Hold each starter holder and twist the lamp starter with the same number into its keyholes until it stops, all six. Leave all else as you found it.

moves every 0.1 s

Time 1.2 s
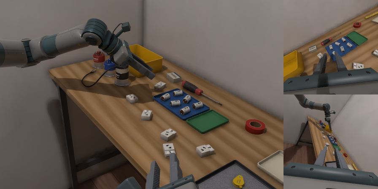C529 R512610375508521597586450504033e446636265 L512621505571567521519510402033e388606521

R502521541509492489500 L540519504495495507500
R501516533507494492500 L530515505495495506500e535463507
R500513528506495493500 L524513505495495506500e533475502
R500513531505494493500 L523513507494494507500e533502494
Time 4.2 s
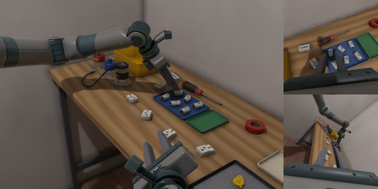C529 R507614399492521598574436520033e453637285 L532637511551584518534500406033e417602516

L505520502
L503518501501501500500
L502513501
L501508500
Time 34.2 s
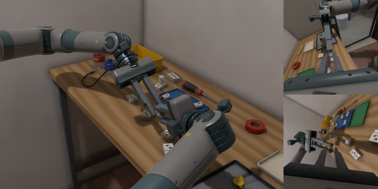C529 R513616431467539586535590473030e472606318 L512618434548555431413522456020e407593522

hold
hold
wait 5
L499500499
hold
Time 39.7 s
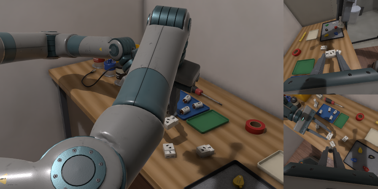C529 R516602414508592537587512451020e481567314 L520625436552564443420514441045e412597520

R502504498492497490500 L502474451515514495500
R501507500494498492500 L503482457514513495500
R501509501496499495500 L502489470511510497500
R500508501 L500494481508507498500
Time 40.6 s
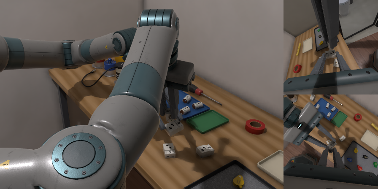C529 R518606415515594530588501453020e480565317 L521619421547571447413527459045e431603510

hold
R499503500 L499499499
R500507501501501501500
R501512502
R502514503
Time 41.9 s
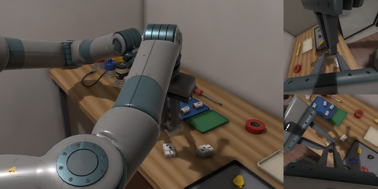C529 R519614417514594531585505448020e480570318 L521620421547571447413527459045e431603510

hold
R499500499500501500500
hold
hold
R499500499501504501500
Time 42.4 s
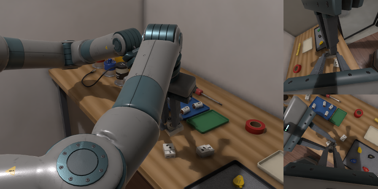C529 R519614417514594531584505447020e480570319 L521620421547571447413527459045e431603510

R499500500501508503500
R498500500502513505500
R498500499503518506500
R498500499503521507500
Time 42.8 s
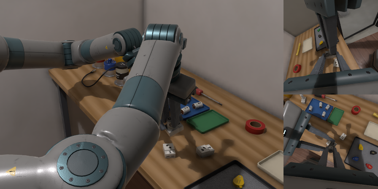C529 R519614417514594531577510436020e480570319 L521620421547571447413527459045e431603510

R499500499504522508500
R499500499504522508500
R499500500504522508500
R499500499503523508500 L499498499500500499500
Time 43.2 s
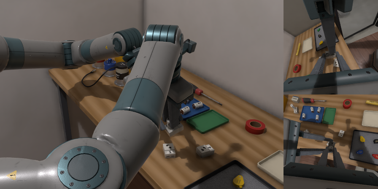C529 R519614417514594532557519420020e480571319 L521620421547571448413527459045e431603510

R498500499503523508500e499507506
R498500499503523508500
R498500499504522508500
R499500499503520507500
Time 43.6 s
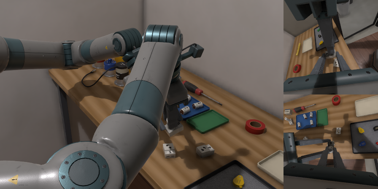C529 R519614417514594532532526409020e480573319 L521620421547571447413527459045e431603510

R499500499503517506500
R498499499502513505500
R498497499502510504500
R498496498501507503500
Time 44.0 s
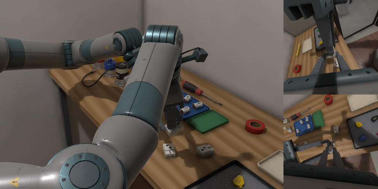C529 R519614417514594532515530406020e480574319 L521620421546571447413527460045e432603510

R498496498
R499496498501502501500
hold
hold
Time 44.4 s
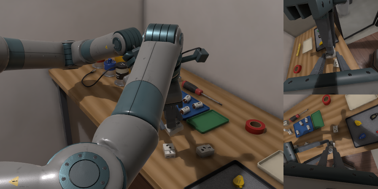C529 R519614417513594532512530405020e480574319 L521619421547571447413528460045e431603510

R499497498501501500510
hold
hold
hold
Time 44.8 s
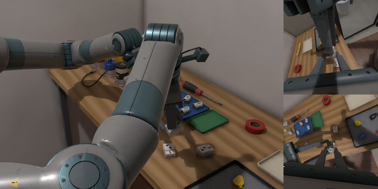C529 R519613417513594532512531406030e480574319 L521619421547571447413528459045e431603510

R498498499
R498495498
R497489496 L499500500499499500500
R497481493500499498500 L499504503498498500500
R498478492499499495516 L500511511495496501500
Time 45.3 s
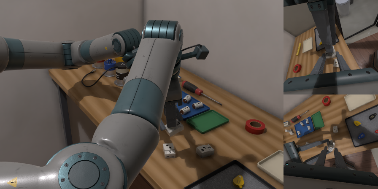C529 R519610416514594532512531406030e480572318 L521620421548570447413527458045e430603510

R500478492499498490500 L500518521492493502500
R505487496499498485500 L500524532488490503500
R512498499498497481500 L498527541485487504500
R518511503498496479500 L497530545484486504500
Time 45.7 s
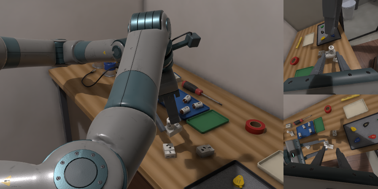C529 R520605414527591531518527406046e480569314 L521628431551565444417518447045e419602516

R523521507498496478500 L497532544484485504500
R525530509498496477500 L497533537486487503500
R528536510498497477500 L498531526488489502500
R528540511498496477500 L498526516492492501500
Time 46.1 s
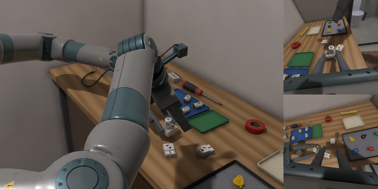C529 R528613417546584531528519406046e480574314 L520637443556558441425505434045e405599521

R527541512499496477500 L498518507
R524540511499496477500 L499511502
R519538509499497477500 L499505499
R514531507499497480500 L499503499500500501500
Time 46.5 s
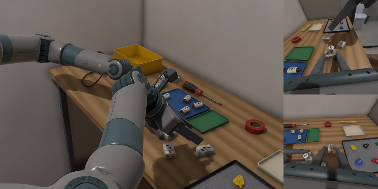C529 R538629421567568531536507407046e479584316 L520644446559555441429501430045e403601521

R509524504499498484500
R505514502499498490500 L499499499500500500514
R501507500 L499499499500500500500
R500501499500500498500
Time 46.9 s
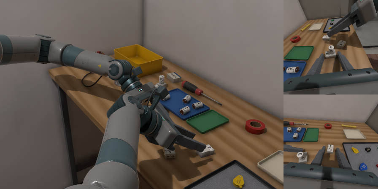C529 R540635422575558532539501408046e477590316 L520645446559556441429500430059e403601521

R499499499
hold
hold
hold
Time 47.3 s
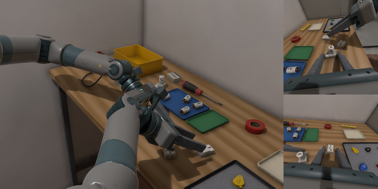C529 R540636422575557532539501408046e477591317 L520645446559556441429500430059e403601521

R499498499 L497494500
R499496499 L496489502
R499494499 L495477505500497501500
R499492499 L496468509500494503500
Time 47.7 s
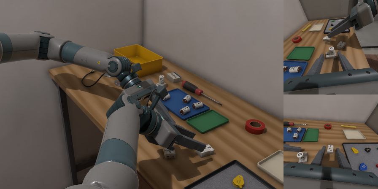C529 R540635422575557532539501408046e477590317 L520642447559556441430500429059e403598522

R499490499 L499462514501488505500
R499489499 L502464517502484507500
R499489499 L508469521502480509500
R499490499 L513475524501479510475
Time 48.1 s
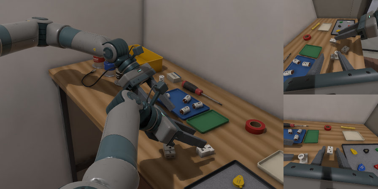C529 R540631422575557532539501408046e478589316 L521629453564562455445496417059e403586525

R499490499500499500500 L518480527501478510500
R499491499 L521485529501478510500
L524489530502477510500
R499497500 L526492531502477510500
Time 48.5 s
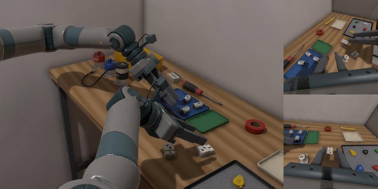C529 R540629422575557533539501408046e478587316 L527625462565570470465492407034e409590523

R499501500 L528496532502477510500
R499505500 L529499533502478509500
R499507499 L529502532502478509500
R499508499 L529505531502478510500
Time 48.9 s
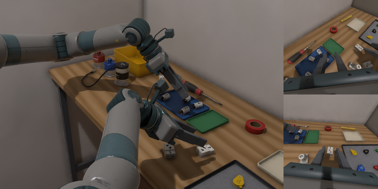C529 R541631422575557533539500408046e478588316 L539625475561578490495491401034e422598516

R499508499 L528507529502477510500
R498508499 L526509527502477510500
R499508499 L524510525502477510500
R499507499 L521512522502478510500
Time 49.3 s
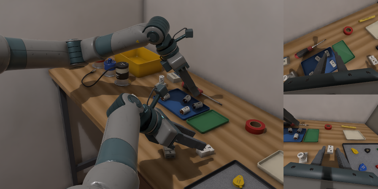C529 R540634422575557533539501408046e477590316 L548628484552585506522493403034e437601508

R499506499 L518514519502478509500
R499504499 L514515514502479509500
L509513510502483507500
L505510506502488505500
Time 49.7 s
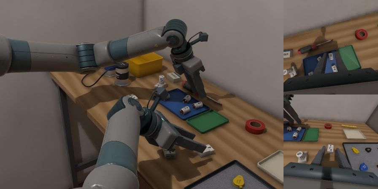C529 R541636422575557533539500408046e477591316 L553633489540590518544498410034e449602499

L501506503502493503500
hold
hold
hold
R501502500 L500503500
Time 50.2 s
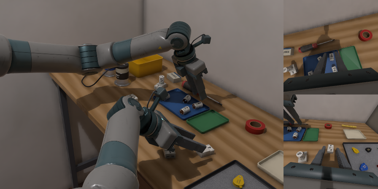C529 R540636422575557533539501408046e477592316 L553634490537591521548500412034e451602497

R503507500 L502508500500501500500
R506513502499500499500 L504515502
R507517503 L505520503499502500500
R507517503 L504520502
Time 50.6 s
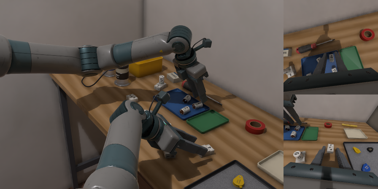C529 R542640423575557532539500408046e476594318 L555639490537591520547500412034e451603496

R505515502 L502518501
R503510501 L501513500
R501507499 L501508500
L500504499
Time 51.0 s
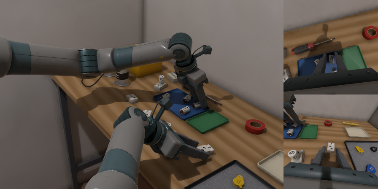C529 R544644424576557532539499408046e475596319 L556644491537591519546500411034e450605496

hold
hold
R499498500500500500460 L499498499500500500467
R499498500500500500460e500496502
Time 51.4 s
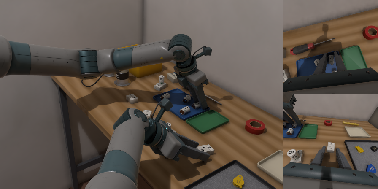C529 R544645424576557532539499408034e475597319 L556645491537591519546500411020e450605496

R499498500500500500466
hold
R499499499
hold
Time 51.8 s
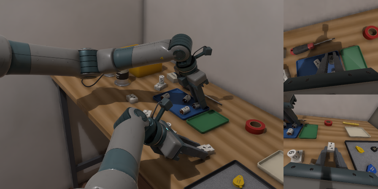C529 R544645424575557532539499408030e475595320 L556645491537591519546500411020e450605496

hold
hold
hold
hold
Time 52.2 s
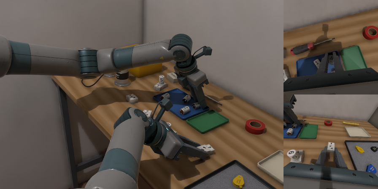C529 R544645424575557532539499408030e475595320 L556645491537591519546500411020e450605496

hold
hold
R498493498501498499500 L498491498500502498500
R496487498503495499500 L496483495500504497500
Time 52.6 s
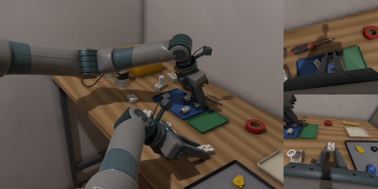C529 R544645424575557532540499408030e476595319 L556645491538591519546499411020e450605496

R494476497505491498500 L494470491500509494500
R492468497507487497500 L491460485500513492500
R491463496509484496500 L489453479499518490500
R490462496510482495500e505489456 L487450474499520489500
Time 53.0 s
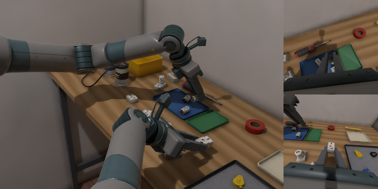C529 R542636423572552545551504414030e477593309 L554634487547587514534496406020e445602502

R489461495511481495500 L485448469498521488500
R488460496511480495500 L484447464498521488500e481492516
R487459496511480496500 L482446460498521488500
R487458496510480495500 L481445457499521488500
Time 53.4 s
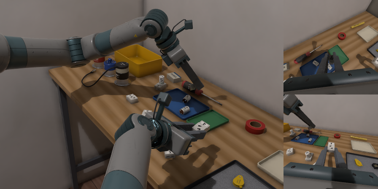C529 R539623422562542566569510429030e478589294 L549616476561579499509491401020e438599508

R487457495510480495500e499487467 L480445455499521488500
R486457495510480495500e498489470 L480445453498520488500
R486457495511481496500e499484474 L480446451498520489500
R486458496511481496500e501471479 L480447450498520489500
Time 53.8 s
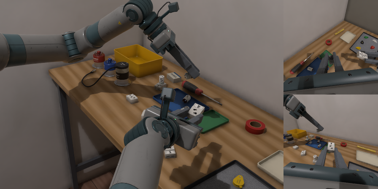C529 R534609421547530583584513448030e478585283 L542598461569570483485491402020e435595511

R486458496511481495500 L480448449499521488500
R487458496511480495500 L480449449498521488500
R486459496510480495500 L480450448498521488500
R486460496510481495500 L480451447498521488500
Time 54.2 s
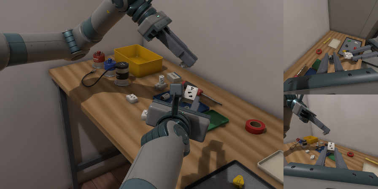C529 R531597420531518593593514467030e479570279 L536584446572562467464493407020e436593511

R486462496510481496500 L481454448498521488500
R486465497510481496500 L482456449498521487500
R487467498510480495500 L484460451498521487500
R487470499510480495500 L485464454499521487500
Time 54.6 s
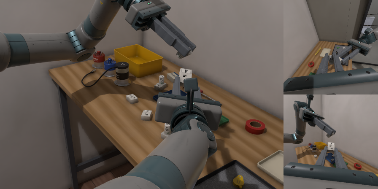C529 R526583419507504600599511493030e479555282 L530567427569549447440499420020e442592507

R488473499510481495500 L487469457499521488500
R488476500511481496500 L489473461499521488500
R489479501511481496500 L492479465498521488500
R489483502511481496500 L494486470498520488500
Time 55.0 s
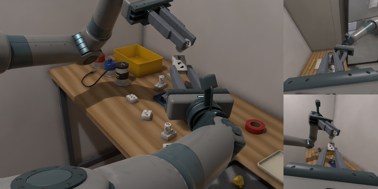C529 R523576419487494599599506513030e480555290 L526558415562541433424507435020e448594502

R491487502509483496500 L496494478498517490500
R492490502508485496500 L497500487499513492500
R494493501506490497500 L497504495499508495500
R495496500504494498500e500508523 L496504500500504497500
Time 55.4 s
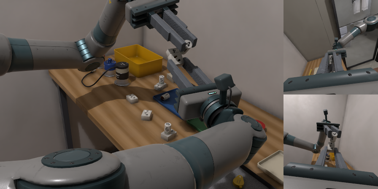C529 R521572420466485593594498534030e481560303 L526557408551533420414515451020e450598499

Re500501514 L497503501
hold
hold
hold
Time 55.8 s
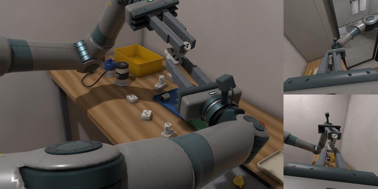C529 R520571420464484592593497536030e481559305 L525558409550532420414516452020e449600500

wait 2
L496502501499501501500
L494505503499503502500
L493508506498503503500
L493509508499503502500
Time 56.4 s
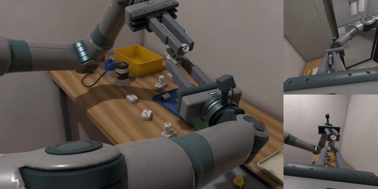C529 R520571420464484592593497536030e481559305 L524559409548532419413514454020e447601500

L495508507499502502500
L496507506
L497504503500502501500
L497503502500502502500
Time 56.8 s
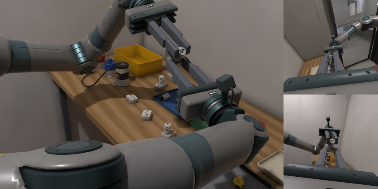C529 R520571420464484592593497536030e481559305 L523562412546532417411512456020e445602502

L498502502499503502500
L497501501499503503500
L498501501499503503500
L498500500
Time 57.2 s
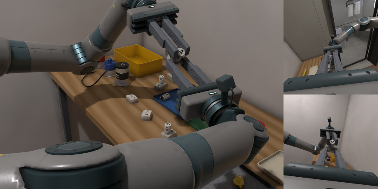C529 R520571420464484592593497536030e481559305 L523563413542532415409509459020e445602501

hold
L498500499
hold
hold
L498500499500503503500
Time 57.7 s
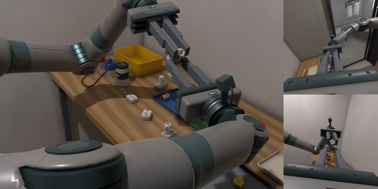C529 R520572420464484592593497536030e481559305 L522563413541532415409508459020e445603501

L498500499499506506500
L498500499497511510500
L498500499496514513500
L497500498495516515500
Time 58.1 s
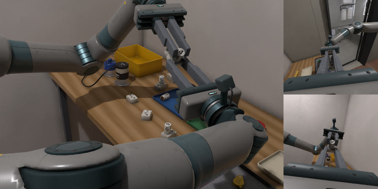C529 R520572420464484592593497536030e481559305 L522563413529533410405498469020e449602499

L497500498495517515500
L497500498495517515500
L497499499495517515500
L496499499495517516500
